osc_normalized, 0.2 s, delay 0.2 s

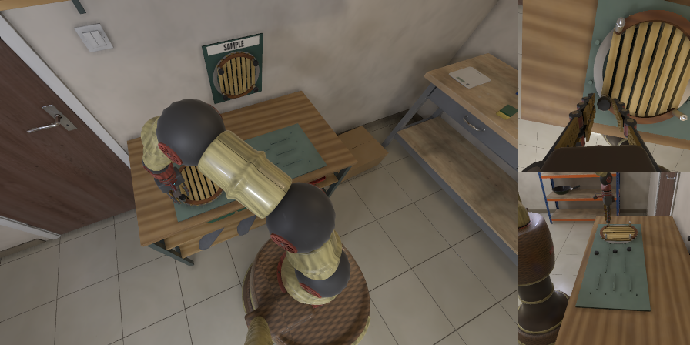R 534 317 74, 1 1 -100, 22 -98 -1, 36. Camera 40 168 938, 46 -21 -86, -41 -91 1

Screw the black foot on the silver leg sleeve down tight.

[0.002, 0.000, 0.000, -0.009, 0.001, 0.670, 0.46]
